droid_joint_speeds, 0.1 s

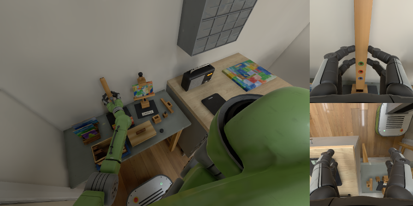R joints 72 -52 87 76 124 143 -38, 173 -474 212, 0 0 -100, 0 100 0, 126, tips 18 -74 147, 18 74 147, -18 74 147, -18 -74 147. L joints -32 10 20 55 85 41 -11, 706 -22 217, 99 6 -13, 6 -100 0, 24, tips 18 20 146, 18 -20 146, -18 -20 146, -18 20 146. Torso joints 805. Base. Camera 97 -36 863, 52 -28 -81, -47 -88 0

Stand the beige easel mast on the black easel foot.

[0.00, 0.00, 0.00, 0.00, 0.00, 0.00, 0.00, 0.00, 0.000, 0.000, 0.000, 0.000, 0.000, 0.000, 0.000, 0.000, 0.000, 0.000, 0.000, 0.000, 0.00, 0.01, -0.01, -0.01, -0.02, 0.00, 0.02, 0.93, 0.000, 0.000, 0.000, 0.000, 0.000, 0.000, 0.000, 0.000, 0.000, 0.000, 0.010, 0.005, 0.000, 0.000, 0.000, 0.00]
